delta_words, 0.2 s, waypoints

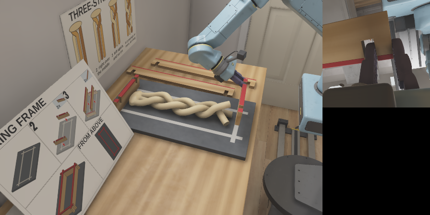R 288 568 864, 79 56 -25, 30 -1 95, 20. Base. Camera 687, 0 62 79, 100 0 0

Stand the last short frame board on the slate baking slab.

R down 24 near 16 tipnear 1 cw 2 tipright 2 close 20 B500500500
